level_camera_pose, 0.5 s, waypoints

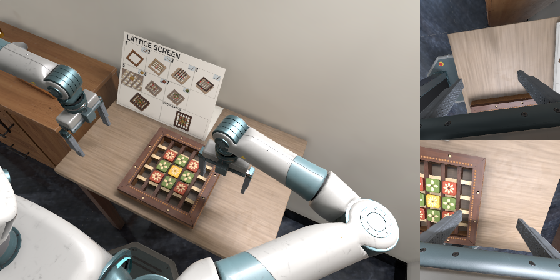R 86 802 366, 2 100 -1, 91 -3 -42, 128. L -350 801 514, 0 100 0, 42 0 91, 128. Base. Camera 940, 5 84 54, 100 -5 0
R521700342502600499591497458128 L412700379500600500542500591128 B500500500

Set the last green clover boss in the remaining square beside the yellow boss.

R538700334500600500591500458128 L413700378500600500542500591128
